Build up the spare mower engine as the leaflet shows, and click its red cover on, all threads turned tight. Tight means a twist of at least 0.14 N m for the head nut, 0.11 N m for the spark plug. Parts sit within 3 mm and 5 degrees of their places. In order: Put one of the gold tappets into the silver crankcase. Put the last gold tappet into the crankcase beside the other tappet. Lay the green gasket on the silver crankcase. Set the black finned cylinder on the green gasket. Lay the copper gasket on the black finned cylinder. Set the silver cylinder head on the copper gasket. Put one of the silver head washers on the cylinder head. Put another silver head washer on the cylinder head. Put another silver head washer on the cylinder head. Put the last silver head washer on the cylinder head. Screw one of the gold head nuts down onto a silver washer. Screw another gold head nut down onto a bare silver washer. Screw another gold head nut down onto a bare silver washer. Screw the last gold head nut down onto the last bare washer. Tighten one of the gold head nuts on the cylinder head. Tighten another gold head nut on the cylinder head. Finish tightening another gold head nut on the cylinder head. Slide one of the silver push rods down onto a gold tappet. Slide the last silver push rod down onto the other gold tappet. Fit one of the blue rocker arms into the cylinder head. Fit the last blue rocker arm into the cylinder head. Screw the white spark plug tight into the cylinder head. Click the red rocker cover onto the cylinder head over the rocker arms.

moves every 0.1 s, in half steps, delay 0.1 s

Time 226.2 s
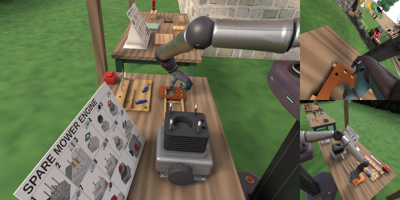C536 R546648486500600496600500493035t515512612i515582613m506544574r490540566l478539560e543548418

R500528500
hold
R501508498
hold
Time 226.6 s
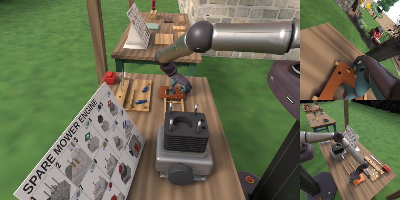C536 R546653487500600496600500493035t515512612i515582613m506544574r490540566l478539560e544552419

hold
hold
Rt501505495i501495495
hold
Ri501496496
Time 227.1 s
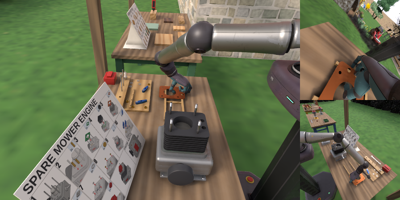C536 R545653486500600496600500493033t515513611i515580612m506544574r490540566l478539560e544552419

Rt501504498i500500499
Rt500502499i500499499
Rt500504499i500495499l501500499
Rm500500497r500501498l501500497
Rr500500497
R501498498t501503500i501496499m500500497
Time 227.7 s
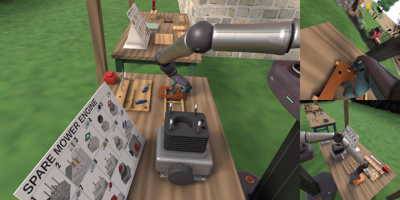C536 R546653486500600496600500493026t516519606i516576607m506544573r490540565l479539558e544552419

R501492498t501504500m500500498r500501498l500501498
R501482498m500500498r500501498
R502464501i500496499
R502454501
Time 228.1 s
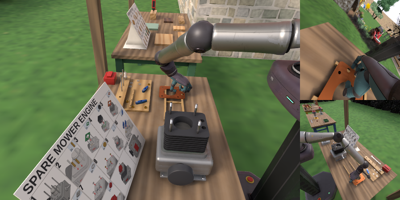C536 R546653486500600496600500493025t516519607i517575607m506544570r490541562l479540556e544551419

R503460500
hold
R501488498
hold
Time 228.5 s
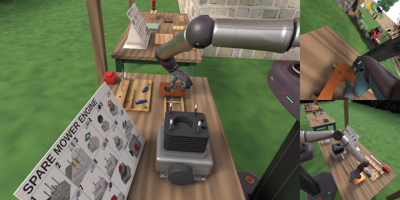C536 R546647486500600496600500493025t516519607i516575607m506544569r490541561l479540555e543547418

hold
hold
R501470498
R501438496
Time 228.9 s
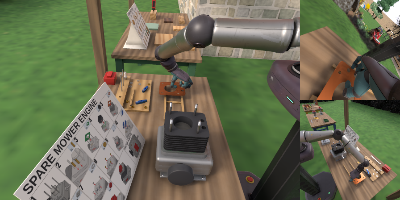C536 R546646486500600496600500493025t516519607i516575607m506544569r490541561l479540555e543547418

R501400491
R503378482e487420459
R502366472
R502364460
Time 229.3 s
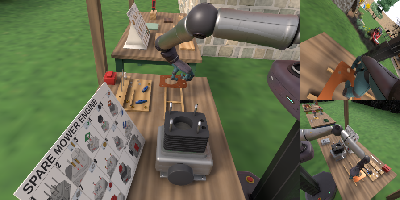C536 R546631485500600496600500493025t517519607i516575607m506544569r490541561l479540555e542537414

R501368447
R502374431
R503386416497500500500
R501398401
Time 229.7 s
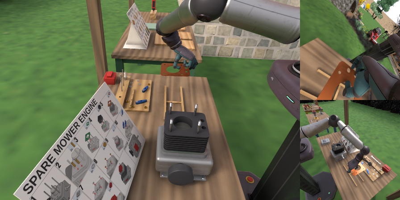C536 R545610477499600497600500493025t517519607i516575607m506544569r490541561l479540555e541522403

R502414386
R501428376497500500500
R502444369e529440389
R502458365496500502500e535448390
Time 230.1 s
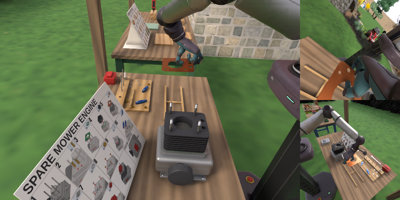C536 R545597458499600495600501493025t517519607i516575607m506544569r490541561l479540555e544508387

R502472362
R502484357496498502500
R501490356
R501496356496500502500
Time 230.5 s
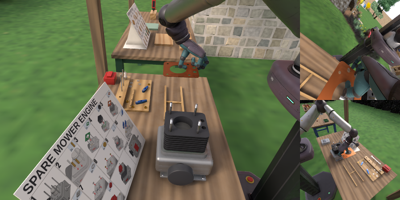C536 R545593439498600494600502493025t517519607i516575607m506544569r490541561l479540555e550500369

R502498357496500502500
R501500359
R501500359496500502500
R501502359
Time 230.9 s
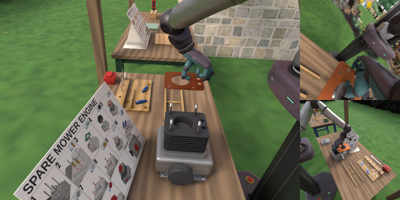C536 R545592416497600493600503494025t517519607i516575607m506544569r490541561l479540555e559494355

R501502359496500502500t499504498i500497500e559484429
R503506363
R503512377496498502500
R504520400
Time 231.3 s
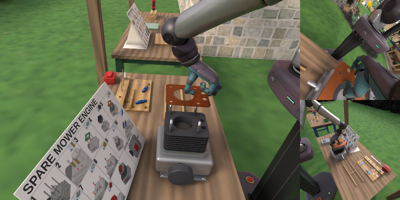C536 R545593390496600492600503494025t516519607i516575608m506544569r490541561l479540555e569491343

R502526438
R502528470
R501520491
hold
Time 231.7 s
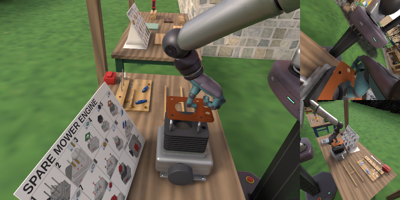C536 R545597379496599491600504494025t515519607i516575608m506544569r490541561l479540555e573492337

hold
R502500501
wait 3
R503498502
R502498504
hold
R502498504
hold
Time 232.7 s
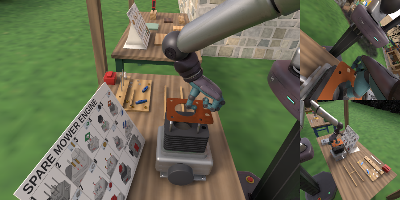C536 R545599380496599490600504494025t515519607i516575608m506544569r490541561l479540555e572493337

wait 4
R502500501500502500500
R503502502
R502504504500502497500
R502504504500502497500
R500506503
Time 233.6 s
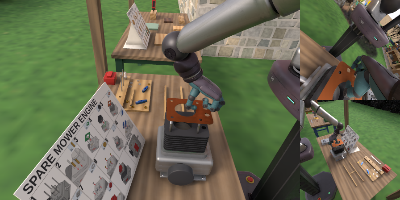C536 R545599380496599491600503494025t515519607i516575608m506544569r490541561l479540555e571493338

R502508501
hold
Rt501503499
R502500504
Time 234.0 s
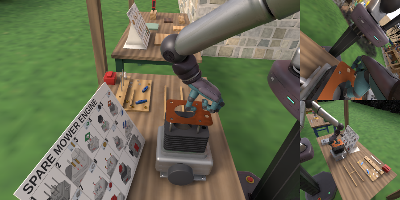C536 R545600380497600490600502493025t515519607i516575608m506544569r490541561l479540555e570494338

hold
hold
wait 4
R502508501502500501500
R502520501503500500500
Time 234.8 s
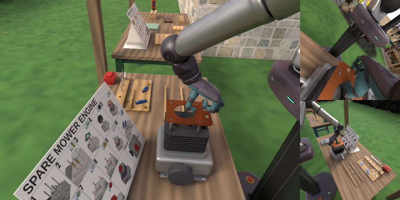C536 R545601380497600491600502493025t516519607i516575608m506544569r490541561l479540555e570495338

R502532501
R502536501
R502538501
R503538502
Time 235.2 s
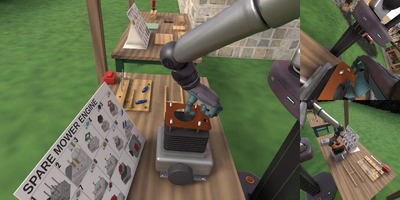C536 R544605380498600492600502493024t515520606i516576609m506544569r490541561l479540555e568498337

R504536501
R503528502t501504500i500497499
Ri500498499
R503506502500500500500t501504499i500498499
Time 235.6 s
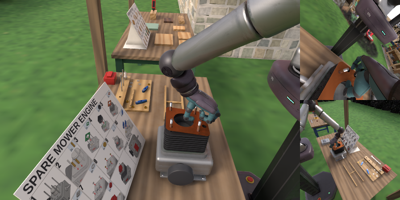C536 R544611380498600492600502493022t516520606i517572607m506544569r490541561l479540555e566501337

Rt501505499i500498500
Ri500498500
R502498501
hold
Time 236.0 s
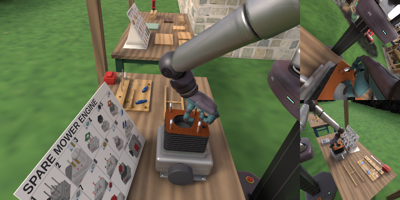C536 R544612380498600492600502494019t516521607i517569606m506544569r490541561l479540555e566502337

R503498502
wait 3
Rt501503499i500501501m500500502r500500501l500500501
R503496502t500501499i499502501m500500504r500500502l500500502
R503486502i499503501m500500505r500500504l500500503
R503474502t500500499r500499503l500500502
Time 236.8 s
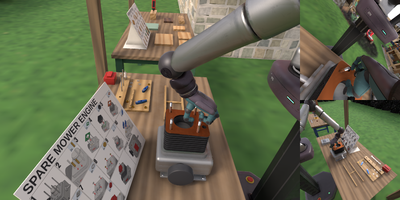C536 R544612380498600492600502494019t516522607i517569607m506544571r490541562l478540556e566502337

R503460502i499503501r500500502l500500502
R503456502r500500501
R503466502i499503502
Rl501499501
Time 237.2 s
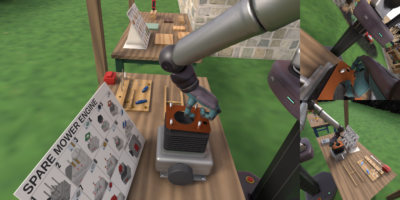C536 R544606380498600492600501493021t516521607i517571607m506544574r490540566l478540559e567499337

Rt501502498
hold
hold
Rt501502498
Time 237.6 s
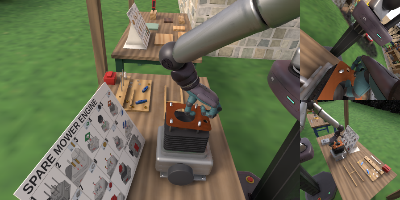C536 R544605380498600492600501494021t517521607i516572608m506544574r490540566l479539560e568497337

hold
Rt500503498
hold
hold
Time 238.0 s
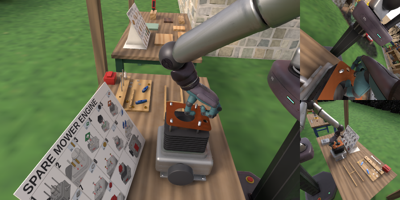C536 R544605380498600492600501494021t517521607i516573608m506544574r490540566l479539560e568497337

Ri500499500
Rt501503498
hold
Ri500499499
Rt501504498
hold
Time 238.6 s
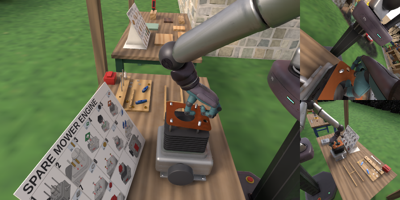C536 R544605380498600492600501494021t517522606i517572608m506544574r490540566l479539560e568497337

hold
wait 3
Ri500500501
R505494503
R505478503
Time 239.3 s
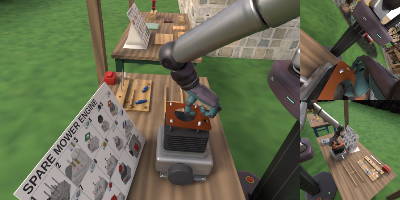C536 R544605380498600492600501494020t517522606i517571607m506544574r490540566l479539560e568497337

R505462503t501504498
R505452503
R503454502
R503468502
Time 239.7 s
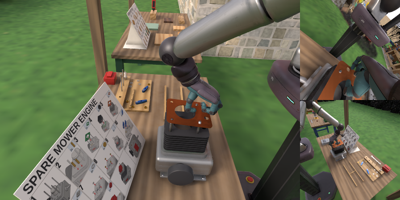C536 R544601380498600492600501494020t517522607i517571608m506544574r490540566l479539560e570495338

R502482501
hold
Rt500499501
Rt499497502
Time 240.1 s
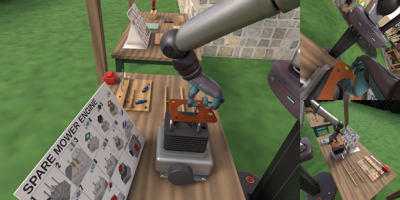C536 R544597380498600492600502493016t518526604i517571608m506544574r490540566l479539560e572492338

hold
Rt499498501
Rt500496505i499504506
Rt501487514i498515515
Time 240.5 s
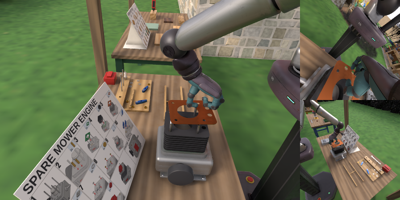C536 R544597380498600492600502493019t517523606i517571608m506544574r490540566l479539560e572492338

Rt500475517i498527515
Rt501471512i500525509
Rt500479504
Rt498490499i501508499
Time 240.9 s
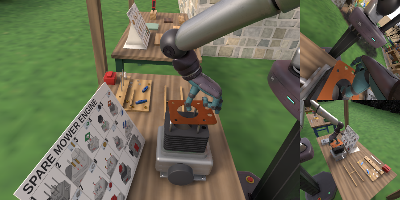C536 R544597380498600492600502493056t517500624i514598625m506544574r490540566l479539560e572492338

Rt497495499
hold
hold
R482482502502500501500t500509501i500495501
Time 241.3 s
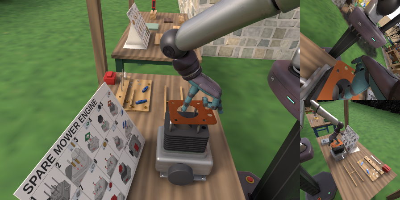C536 R544597380498600492600502493071t515488623i515606624m506544574r490540566l479539560e572492338

R456468503503500500500
R419466504506500499500t500509501i500495501
R392474505510500497500t500506500i500492500e452546513
R383490503511500498500t500506500i500493501
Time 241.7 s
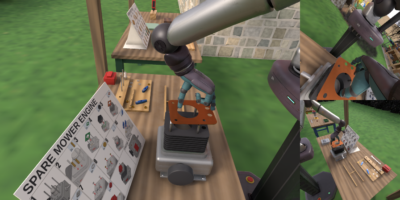C536 R536593380498600494600501493059t515498624i515600625m506544574r490540566l479539560e571492339

R388500502511500498500t500506500i500493500
R423516502t500507500i500494500
R459526503t500506500
R486524502t500506500i500494500
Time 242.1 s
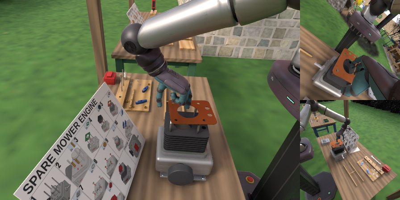C536 R520593380500600500600500493046t515506624i515590625m506544574r490540566l479539560e562502342

Rt500505500i500494500
Rt500505500i500494500
Rt500504500i500494500
Rt500503500i500495500
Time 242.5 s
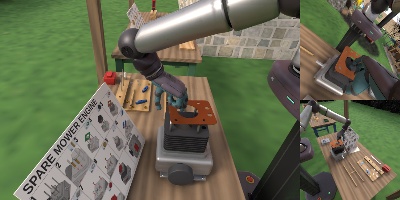C536 R519596380500600500600500493037t515512624i516583625m506544574r490540566l479539560e560504342

Rt500503500i500495500
Rt500503500i500495500
Rt500503500i500495500
Rt500504500i500495500
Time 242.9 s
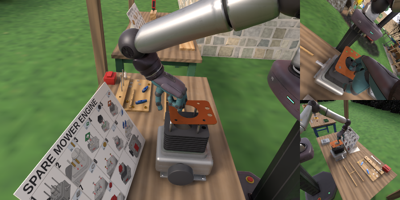C536 R519596380499600500600500493030t515515624i516577625m506544574r490540566l479539560e560504342

Rt500504500i500496500
Rt500504500i500496500
Rt500504500i500501500
Rt500504500
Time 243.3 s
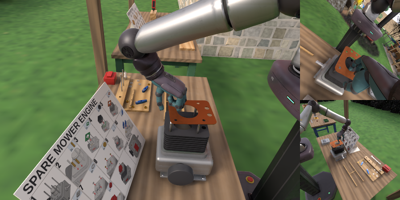C536 R519596380499600500600500493023t515520624i516573625m506544574r490540566l479539560e560504342

Rt500504500
Rt500504500
Rt500504500
Rt500504500
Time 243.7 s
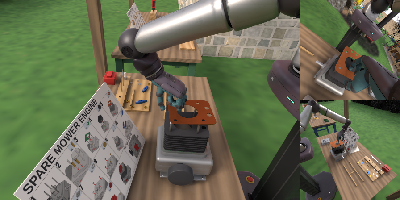C536 R519596380499600500600501493020t515524624i516575625m506544574r490540566l479539560e560504342

R502504501t500504500
R502508501t500503500
R502514501t499503500
R503514502t499503500
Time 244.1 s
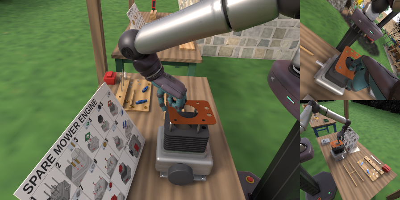C536 R519597380499600500600501493016t516528624i516575625m506544574r490540566l479539560e560504342

R503514502t500503500
R503514502t500503500
R502516501t500503500
R500514503t500503500
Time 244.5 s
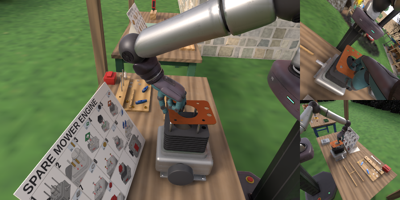C536 R519599380500600500600500493012t515532624i516575625m506544574r490540566l479539560e559506342

R500510503t500503500
Rt500503500
Rt500503500
Rt500504499i500495500
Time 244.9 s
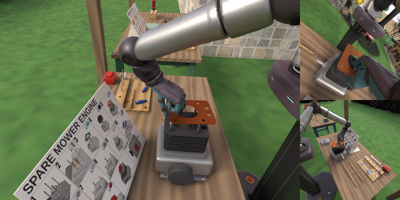C536 R519601380500600500600500493009t515535624i516575625m506544574r490540566l479539560e558507342

Rt502519492i502478495m500500498r500500498l500500498
Rt500501500i500496500m500500501r500500501l500500499
R502496501t499495502i499498501m500500501r500500501l500500501
R502478501t500504498i500492498m500500499r499500500l501500500
